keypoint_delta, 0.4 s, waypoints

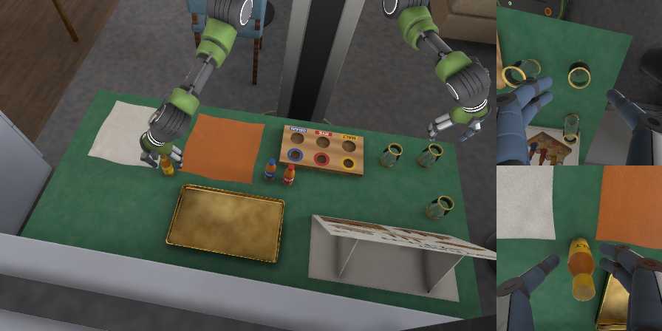R -244 924 537, 4 100 0, 100 -4 0, 54, tips 0 -36 145, 12 35 146, -12 35 146. L 629 826 591, -1 100 0, 100 1 -8, 74, tips 0 46 146, 12 -44 147, -12 -44 147. Base. Camera 979, 2 86 50, 100 -2 0

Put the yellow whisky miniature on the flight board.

R500500500510499499490501499t500505500i500495500m500495500 L501500500502501501493499500t500500500i500500500m500500500 B500500500
